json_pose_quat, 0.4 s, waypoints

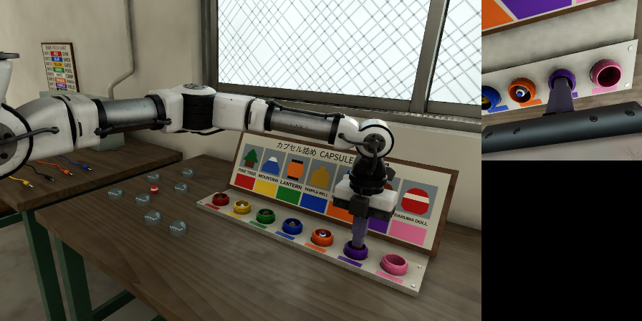R 744 -376 43, 1 -1 -100, 2 -100 1, 0. Base. Camera 137 -526 416, 75 58 -33, 62 -79 2
{"arm": {"position": [0.744, -0.376, 0.043], "rotation": [0.004, 1.000, 0.012, 0.005], "gripper": 0.000}, "base": [0.000, 0.000, 0.000]}

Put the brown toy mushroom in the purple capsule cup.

{"arm": {"position": [0.737, -0.377, 0.041], "rotation": [0.004, 1.000, 0.012, -0.003]}, "base": [-0.001, 0.001, 0.000]}
